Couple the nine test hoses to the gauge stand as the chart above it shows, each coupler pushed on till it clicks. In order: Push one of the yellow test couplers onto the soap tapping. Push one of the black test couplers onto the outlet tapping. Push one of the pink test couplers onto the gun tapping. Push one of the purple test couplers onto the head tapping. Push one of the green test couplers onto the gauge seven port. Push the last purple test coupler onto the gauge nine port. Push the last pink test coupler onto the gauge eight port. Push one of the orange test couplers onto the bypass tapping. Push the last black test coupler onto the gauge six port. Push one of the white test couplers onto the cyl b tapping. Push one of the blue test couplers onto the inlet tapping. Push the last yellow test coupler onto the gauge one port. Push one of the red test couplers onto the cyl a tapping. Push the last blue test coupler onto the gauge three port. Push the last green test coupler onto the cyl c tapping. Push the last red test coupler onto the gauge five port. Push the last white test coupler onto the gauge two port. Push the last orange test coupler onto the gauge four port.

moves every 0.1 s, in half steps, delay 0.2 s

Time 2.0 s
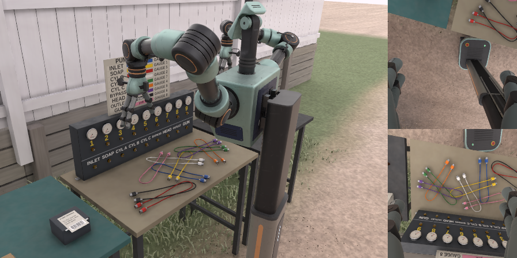C524 R546607668500600500451500413126t500425646i512574647m488574647e623568673 L458608517500600500549500587126t500575645i512426647m488426647e506536455

R502498499 L502498499
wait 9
Lt500502499i500498499m500498499
Lt500510494i500490495m500490495
Lt500519488i500480489m500480489
Lt500522483i500476484m500476484
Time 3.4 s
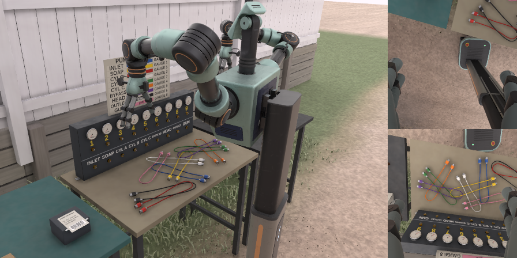C524 R546607668500600500451500413126t500425646i512574647m488574647e623567672 L458608517500600500548500587126t500575645i512426646m488426646e506535455

Lt500517485i500481486m500481486
Lt500510491
hold
Li500498499m500498499
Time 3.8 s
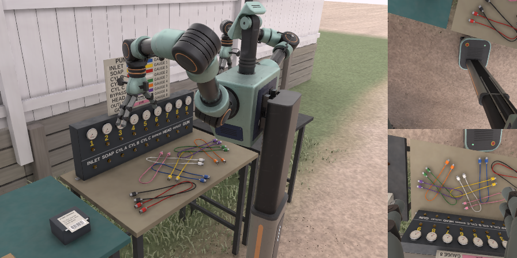C524 R546607668500600500451500413126t500425646i512574647m488574647e623567672 L458608517500600500549500587126t500598629i512402632m488402632e506535455

Rt500501500i500499500m500499500
R503496498t500509500i500491500m500491500 L506500501502494499500
R503494498t500512500i500488500m500488500 L509502505505486496500
Rt500511499i500489499m500489499 L514504512507476492500
R502496496t500508499i500490499m500490499 L519504518508466488500
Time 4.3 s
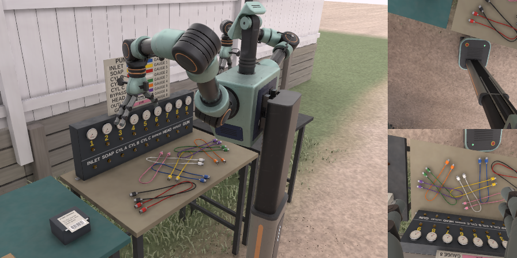C524 R546607668500600500451500413126t500428646i512570647m488570647e623567672 L458608518501600501547499588126t500602626i512397628m488397628e506536455

Rt500506500i500489500m500489500 L523504523508458484500
R502498499t500506500i500488500m500488500 L526504526508452484500
Rt500506500i500488499m500488499 L526504526506452482500
Rt500507500i500488494m500488494 L524502524507452479500
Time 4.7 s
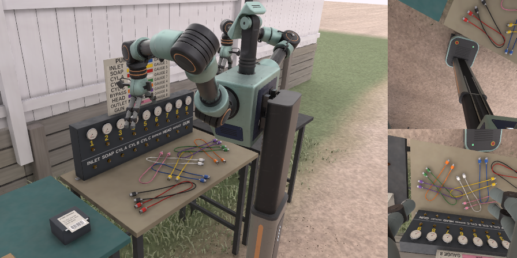C524 R546607667500600500451500413098t500441645i512555646m488555646e624565671 L462609522508599507525491596126t500602626i512397629m488397629e505535456

Rt500508500i500487489m500487489 L523500525507452479500
Rt500509500i500487486m500487486 L521500524505454481500
Rt500509496i500489490m500489490 L523500523504454479500
Rt500509492i500490495m500490495 L521498524503454478500
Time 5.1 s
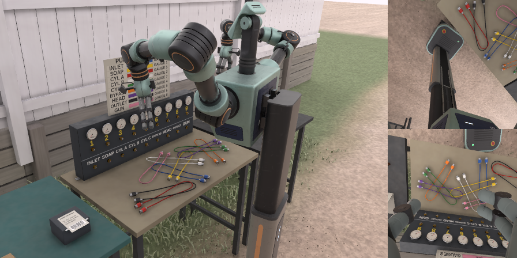C524 R546607668500600500451500413073t500449646i512539641m488539641e623565671 L467609528518597516487486598126t500602626i512397629m488397629e503535457

Rt500509488i500492498m500492498 L521496524501456476500
Rt500512487 L521496524499456476500
Rt500510492 L519496523499454476500
Rt500508496i500498500m500498500 L519494523497454474500
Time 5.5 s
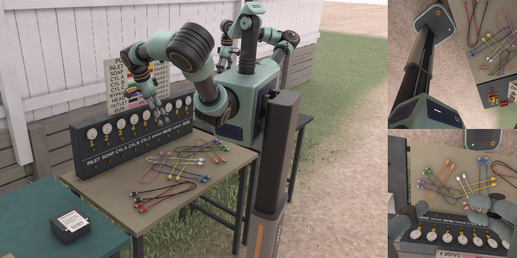C524 R546607667500600500451500413047t500462638i512525631m488525631e623565671 L471609533527593525453490588126t500602626i512397629m488397629e502535457

Rt500506499 L517494522499456473500
Rt500505500 L516492523496456472500
Rt500504500 L515492522496458472500
L515492522496458472500
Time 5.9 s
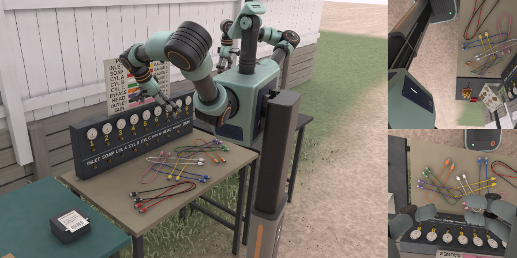C524 R546607668500600500451500413032t500473629i512522631m488522631e624565671 L475608539534588533426504567126t500602626i512397629m488397629e500535458

L515492522495458471500
L513490520492460471500
L512490521491460469500
L510488523494460469500
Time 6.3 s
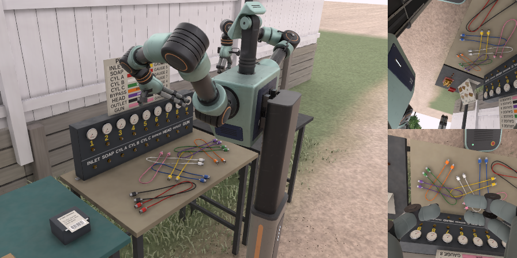C524 R546607668500600500451500413028t500477629i512522631m488522631e623565671 L478607545540581542411523540126t500602626i512397629m488397629e499536458

L509488521492460468500
L509490518492462468500
L509490518489462467500
L509488518489464467500
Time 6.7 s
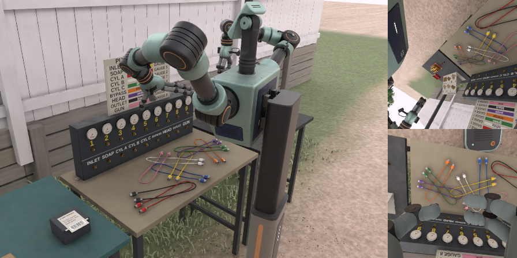C524 R546607668500600500451500413028t500477629i512522631m488522631e624565671 L480604550545574549412546511126t500602626i512397629m488397629e498535459

L508488519490464465500
L505488519490464465500
L504488518490464465500
L504488518490466465500
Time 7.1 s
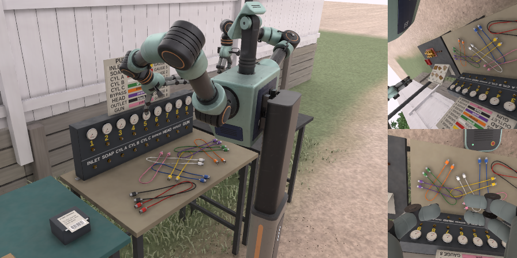C524 R546607668500600500451500413028t500477629i512522631m488522631e623565671 L482602554548567557427566483126t500602626i512397629m488397629e496535460

L504488518489466463500
L502488516487466462500
L502488516487468462500
L501488517487468462500
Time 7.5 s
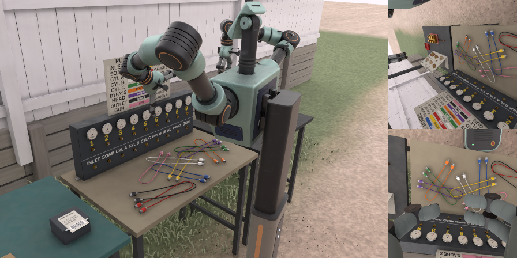C524 R546607668500600500451500413028t500477629i512522631m488522631e624565671 L482600559549559564455580461126t500602626i512397629m488397629e495535461

L500488516489470463500
L498488514487470462500
L498488514486470460500
L497488515486470460500
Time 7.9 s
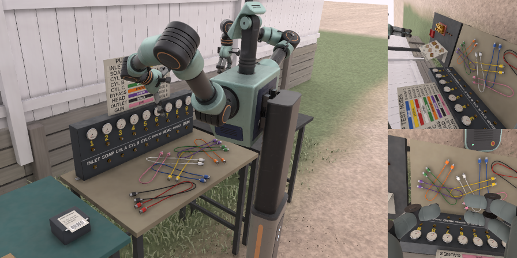C524 R546607668500600500451500413028t500477629i512522631m488522631e624565671 L481597563549551570490583446126t500602626i512397629m488397629e493536461

L496488514488472459500
L496490514488472459500
L493490513488472459500
L492490512488474459500
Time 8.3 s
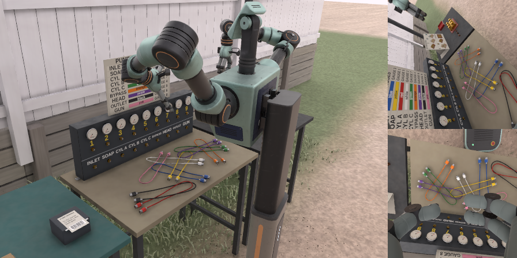C524 R546607668500600500451500413028t500477629i512522631m488522631e624565671 L480595567548544576527575439126t500602626i512397629m488397629e492535462

L493490511488474459500
L493492511489476463500
L496492508491482469500
L497494505494486477500
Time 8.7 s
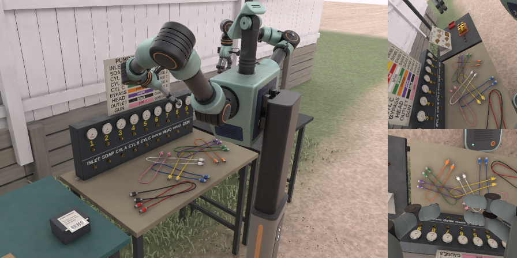C524 R546607668500600500451500413028t500477629i512522631m488522631e624565671 L478593570545537582563552442126t500602626i512397629m488397629e491536462

L498496501497492487500
hold
hold
hold
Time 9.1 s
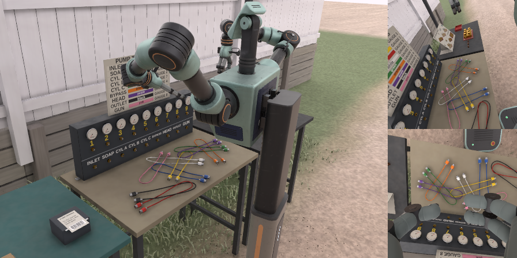C524 R546607668500600500451500413028t500477629i512522631m488522631e624565671 L477592572543534584574540446126t500602626i512397629m488397629e490536462

hold
R503498498 L503498498500500500500
R505498496 L505498496
hold
R503498498
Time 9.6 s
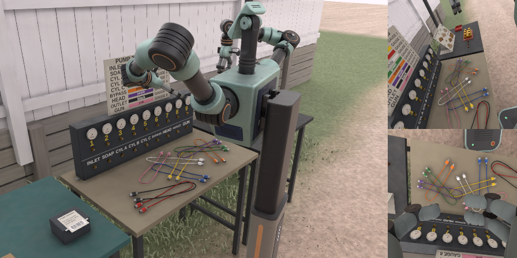C524 R546607668500600500451500413028t500477629i512522631m488522631e624565671 L477592572543534584574540446126t500602626i512397629m488397629e490536462

hold
L502498499
hold
R500500497498498501500
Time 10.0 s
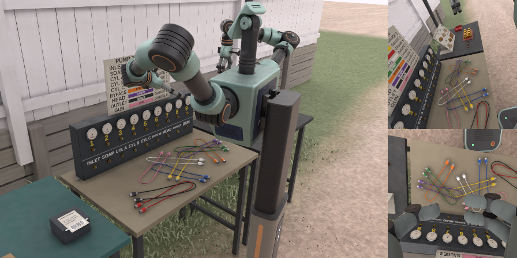C524 R546606667500600500451500413028t500477629i512522631m488522631e624566672 L477592572543534584574540446126t500602626i512397629m488397629e490537461

R496502495497496502500
R493504491495492504500
R488508489492488503500
R484510487491484505500
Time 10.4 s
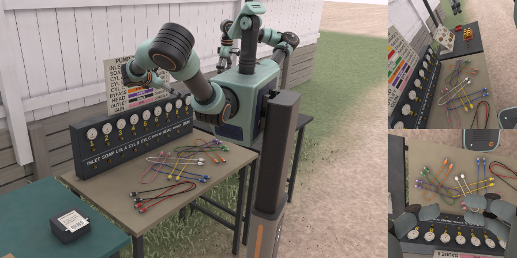C524 R545607667499600498453498412028t500477629i512522631m488522631e623567672 L477592572543534584574539446126t500602626i512397629m488397629e490536462

R479512483489482509500
R477514480487480510500
R474518480486478511500
R471518477484476512500
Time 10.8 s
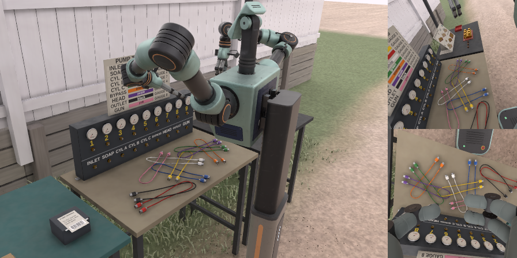C524 R541610664495599491464489407028t500477629i512522631m488522631e622568673 L477592572543534584574540446126t500602626i512397629m488397629e490536462

R468518472482472516500
R464518470479472519500
R460518468479470522500
R460516468479470525500
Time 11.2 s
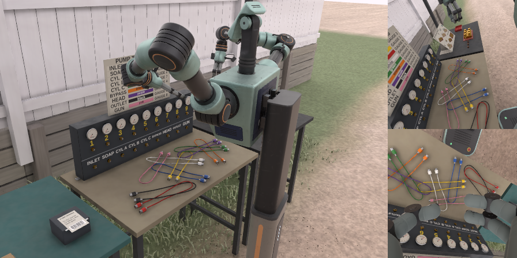C524 R534614659488597477484475404028t500477629i512522631m488522631e620570676 L477592572543534584574540446126t500602626i512397629m488397629e490536462

R457516465478470527500
R456516464478472530500
R455514466479474535500
R453514466477474539500
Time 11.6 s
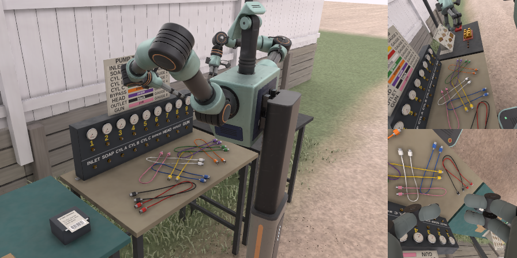C524 R525618652479588458511460409028t500477629i512522631m488522631e617573679 L477592572543534584574540446126t500602626i512397629m488397629e490536462

R451512470480478542500
R452510475482482542500e492540512
R451508477484486544500e495532509
R452510485485492545500e493534511
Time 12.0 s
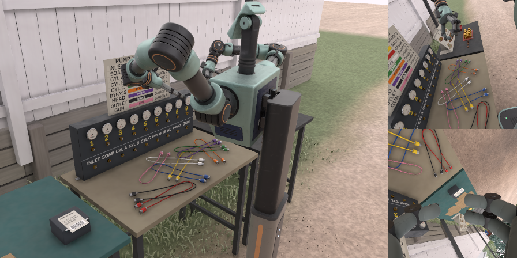C524 R514621645464572441539454420028t500477629i512522631m488522631e614583682 L477592572543534584574540446126t500602626i512397629m488397629e490536462

R451512490486496547500e493544508
R450514499490500549500e498544504
R452516507495506548500e503544500
R453522515498514545500e503546498
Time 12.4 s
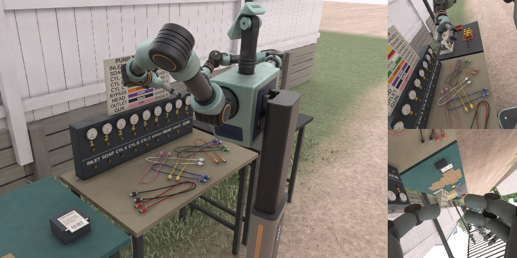C524 R503623642448550431558462428028t500477629i512522631m488522631e613591684 L477591572543534584574540446126t500602626i512397629m488397629e490537462

R457526524501518543500e506546495
R464534531505522539500e509544493
R469544538512528534500e510544490
R475552546515532529500e514542486
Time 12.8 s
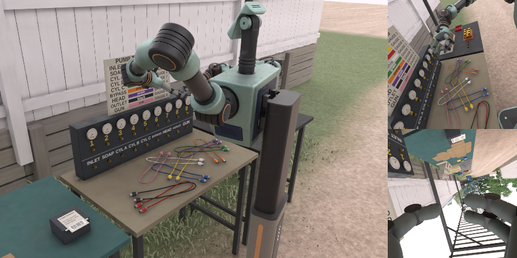C524 R492628646428529437560481423028t500477629i512522631m488522631e613600684 L477592572543534584574539446126t500602626i512397629m488397629e490536462

R484560551517534522500
R485554555512542518500
R485536558498552514500
R490530559485560510500
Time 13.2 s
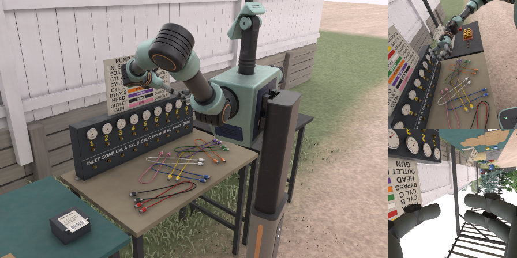C524 R487639657411519459542500409028t500477629i512522631m488522631e616611681 L477592572543534584574540446126t500602626i512397629m488397629e490537462

R502542557481560502500
R515560552481558492500e522576447
R527576540479552481500 L502498496
R535586528479546473500
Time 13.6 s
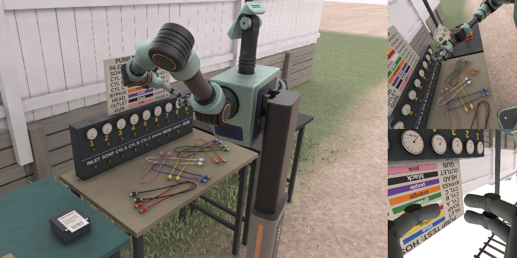C524 R485648672401512498501492400028t500477629i512522631m488522631e621627672 L477592572543534584574540446126t500602626i512397629m488397629e490536462

R534576524485538471500
R529560520491532469500
R526552513492524468500
R528550500491518466500
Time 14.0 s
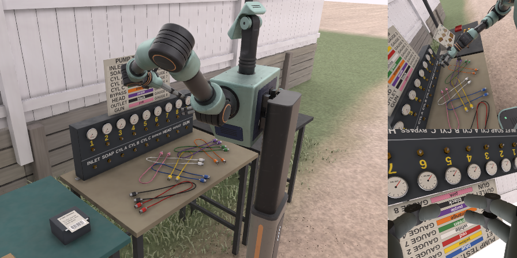C524 R492666679409532526467482407028t500477629i512522631m488522631e624640660 L478591571543534584574540446126t500602626i512397629m488397629e490537462

R533550489490514465500
R534550478490508465500
R533544471490502465500
R532536472493498465500
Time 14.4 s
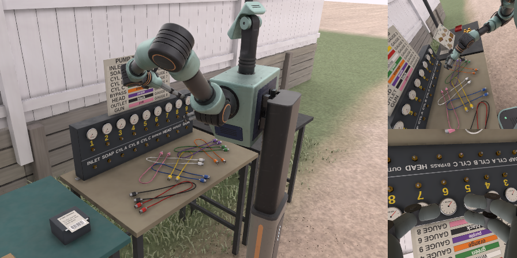C524 R498678679424555534452486414028t500477629i512522631m488522631e622649653 L477592572543534584574539446126t500602626i512397629m488397629e490537462

R530526476494494467500
R528520478495492468500
R530518474494490469500
R530514471495490471500
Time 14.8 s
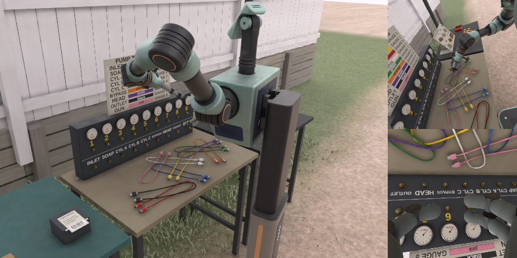C524 R505685673439574529451494413028t500477629i512522631m488522631e619654649 L477591571543534584574540446126t500602626i512397629m488397629e490537462

R529510472494488474500
R528508470493486475500
R528506470494486477500
R526504472494486479500
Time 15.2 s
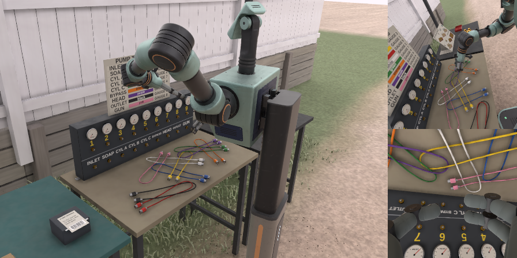C524 R511689667453586521458500409028t500477629i512522631m488522631e615658647 L477591571543534584574540446126t500602626i512397629m488397629e490537462

R524500476494486479500
R523500477494488482500
R521500478495488484500
R519498479494488487500
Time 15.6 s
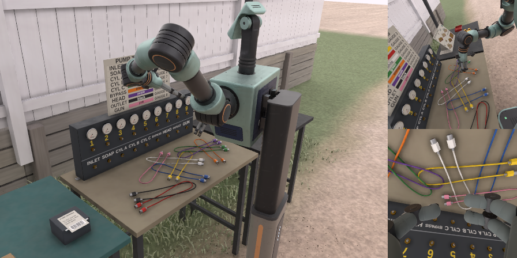C524 R516690661465593513468501405028t500477629i512522631m488522631e612660645 L477591571543534584574540446126t500602626i512397629m488397629e490537462

R515496483497490490500
R514498486498492491500
R513498487497494492500
R511498491496494495500
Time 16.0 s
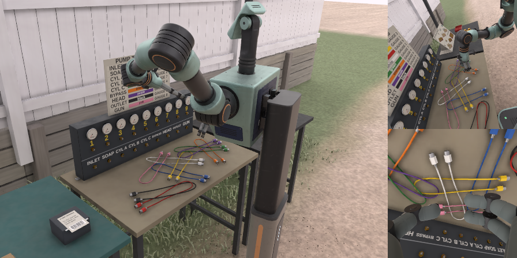C524 R520690657473596508476501403028t500477629i512522631m488522631e609662644 L477592571543534584574540446126t500602626i512397629m488397629e490537462

R506498495498496497500
hold
R503498498
hold
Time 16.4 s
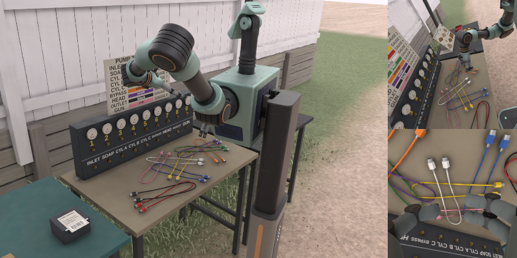C524 R521690655476597505479500402028t500477629i512522631m488522631e609662644 L477591571543534584574540446126t500602626i512397629m488397629e490537462

hold
hold
R503502500 L502502499
R501514502e497516500 L502514499e498514501
R502530499e497534500 L502530499e501532502
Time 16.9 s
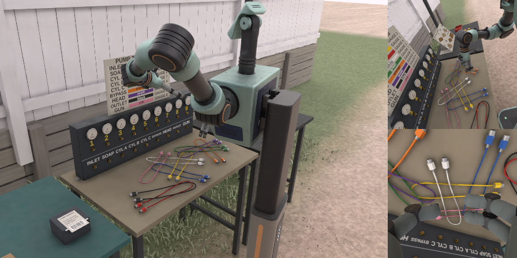C524 R521690655476597505479500402028t500477629i512522631m488522631e609663644 L477592571543534584574540446126t500602626i512397629m488397629e490537462

R502542499e497546500 L503542498e502544499
R502544499e499546498 L502542499e500544500
R502538499e498542501 L504538499e503540500
R502524499e497530502 L504526499e504528502
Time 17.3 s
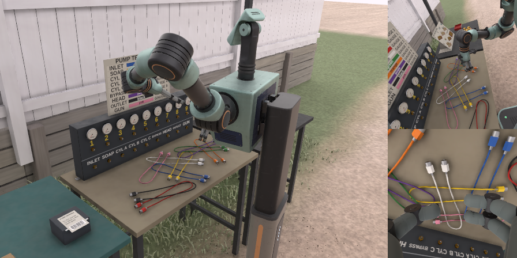C524 R521697655476597505479500402028t500477629i512522631m488522631e609668644 L477599571543534584574539446126t500602626i512397629m488397629e490543462

R503508500
hold
hold
hold
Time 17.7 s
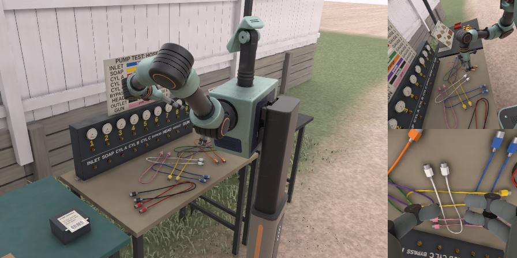C524 R521702655476597505479500402028t500477629i512522631m488522631e609675644 L477603571543534584574540446126t500602626i512397629m488397629e490549462

hold
B499499502
B497497511
B493494526
B488490541
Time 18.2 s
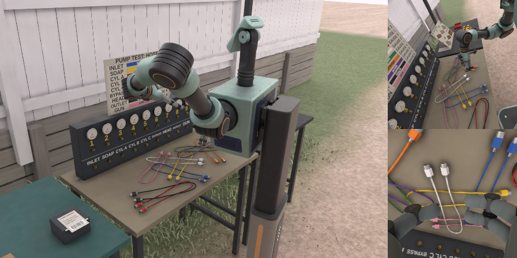C524 R521702655476597505479500402028t500477629i512522631m488522631e609674644 L477604571543534584574539446126t500602626i512397629m488397629e491548462

B484487553
B482484564
B480483570
B479482574
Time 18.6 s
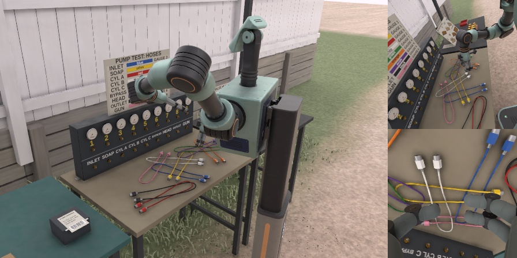C524 R515702651476597502490500400028t500477629i512522631m488522631e604674650 L481604563533534588580539455126t500602626i512397629m488397629e506549455

B480482572
B481482571
L501498502 B483485561
B485487552
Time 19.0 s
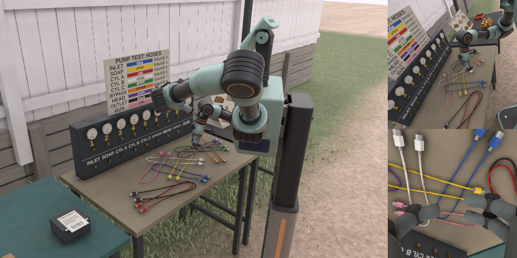C524 R507702640476597497512500401028t500477629i512522631m488522631e593674658 L492603547514534593588540473126t500602626i512397629m488397629e539548447

B489491538
B493494526
hold
hold
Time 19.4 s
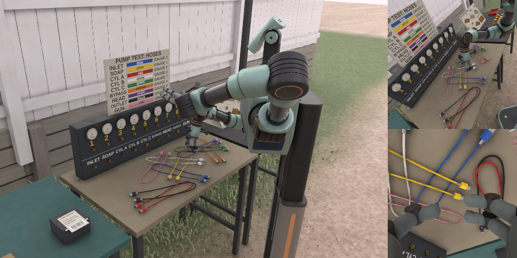C524 R502702632477597493527500404028t500477629i512522631m488522631e584674663 L502603538499534594591540487126t500602626i512397629m488397629e564548446

hold
hold
hold
hold
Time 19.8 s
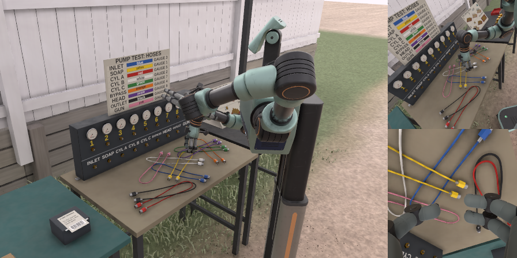C524 R501702631477597493529500404028t500477629i512522631m488522631e583674663 L502603536497534594591539488126t500602626i512397629m488397629e567548446

R489508493498494501500
R471518482497484500500
R448530470493468495500
R436538461491452495500
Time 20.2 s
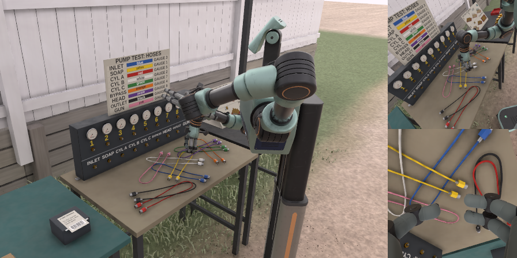C524 R500703631477597492530499405028t500477629i512522631m488522631e582676661 L503603537497534594591540488126t500602626i512397629m488397629e567549446

R431542458488438494500
R434542458488432492500
R433540461490432490500
R433542461491432489500
